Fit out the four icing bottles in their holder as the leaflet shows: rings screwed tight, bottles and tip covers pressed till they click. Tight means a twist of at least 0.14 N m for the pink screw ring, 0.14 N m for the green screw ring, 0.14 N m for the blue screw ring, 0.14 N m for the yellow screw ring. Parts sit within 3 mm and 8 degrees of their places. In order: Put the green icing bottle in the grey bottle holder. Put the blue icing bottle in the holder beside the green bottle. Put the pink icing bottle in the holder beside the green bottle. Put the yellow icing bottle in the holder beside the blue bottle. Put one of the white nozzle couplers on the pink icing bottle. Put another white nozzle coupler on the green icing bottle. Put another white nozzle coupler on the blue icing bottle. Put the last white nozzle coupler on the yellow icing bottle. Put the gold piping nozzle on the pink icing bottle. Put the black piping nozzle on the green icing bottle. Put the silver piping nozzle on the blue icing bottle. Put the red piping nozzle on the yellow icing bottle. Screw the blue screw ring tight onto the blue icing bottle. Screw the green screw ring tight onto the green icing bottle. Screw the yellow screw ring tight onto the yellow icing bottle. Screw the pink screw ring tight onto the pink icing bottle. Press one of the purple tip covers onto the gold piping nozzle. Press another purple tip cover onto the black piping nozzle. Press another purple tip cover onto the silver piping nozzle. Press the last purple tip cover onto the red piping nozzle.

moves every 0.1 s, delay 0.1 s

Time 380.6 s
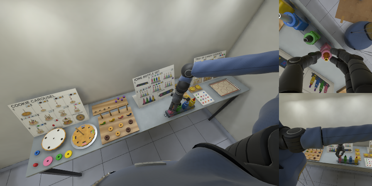C550 R571687370499600500440500420025t500477676i515523678m485524679e666553337 E485550

R501499499500548500500t500511496i500491497m500488496
R501500499500549500500e494502506
R501499498500549500500
R501499499500549500500
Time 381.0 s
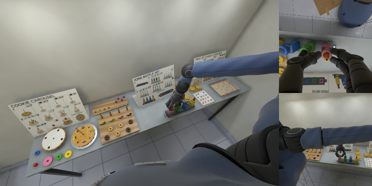C550 R571686370500600501401500487024t500477676i515523678m485524679e666553336 E485550

R501499499499549500500
R500499499499549500500e493502507
R500499499500549499500
R500499499500548499500
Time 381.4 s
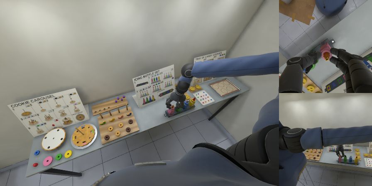C550 R571687369501600500416500555024t500477676i515523678m485524678e666555336 E485550

R500499499500549500500
R500499500500549500500e497503504
R500499500500549500500
R500499500500546500500
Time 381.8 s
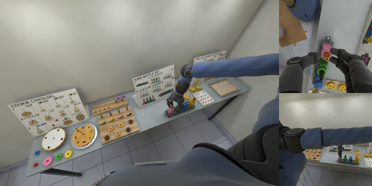C550 R571687369500600499472501596024t500476676i515523677m485523678e666557336 E485550

R500499500500539500500e496501505
R501499500500529500500
R501498500501516500500
hold
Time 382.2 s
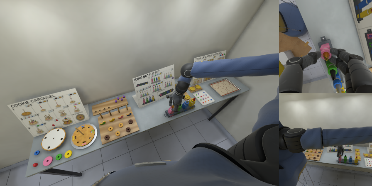C550 R571687369500600500507500600025t500475676i515522677m485523678e667557335 E485550

R501499500
hold
Rt500508498i500495499m500494499
Rt500502500i500499500m500499500
Rt500499500i500501500m500501500
Rt500498500i500503500m500503500
Rt500497500i500504500m500504500
